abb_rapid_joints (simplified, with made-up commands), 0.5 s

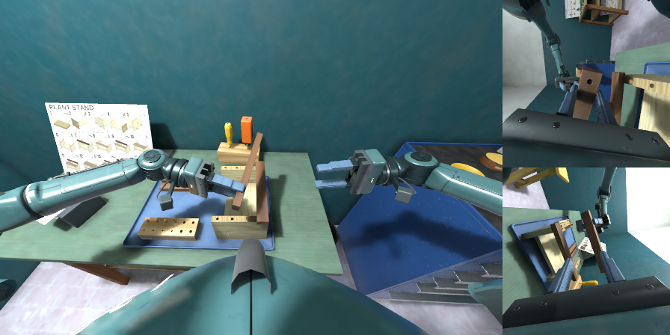R joints 49 75 -66 109 161 -54 -7, 389 -175 247, 3 98 -18, 0 18 98, 50. L joints 59 54 -77 112 146 -46 -4, 357 31 233, -21 -95 -22, 22 17 -96, 31. Torso joints 410. Base. Head 0 45. Camera 111 0 560, 71 0 -71, 0 -100 0
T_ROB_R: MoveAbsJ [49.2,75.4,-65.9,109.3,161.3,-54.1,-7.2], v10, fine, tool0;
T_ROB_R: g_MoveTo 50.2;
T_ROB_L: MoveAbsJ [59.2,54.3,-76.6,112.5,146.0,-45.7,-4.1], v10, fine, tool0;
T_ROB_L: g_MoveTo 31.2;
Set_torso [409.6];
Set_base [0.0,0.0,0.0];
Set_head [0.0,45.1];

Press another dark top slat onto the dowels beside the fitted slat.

T_ROB_R: MoveAbsJ [29.0,68.8,-46.2,106.0,163.9,-58.0,-11.1], v200, fine, tool0;
T_ROB_L: MoveAbsJ [41.2,47.6,-66.5,121.7,140.1,-25.2,6.7], v150, fine, tool0;
T_ROB_L: g_MoveTo 0.0;
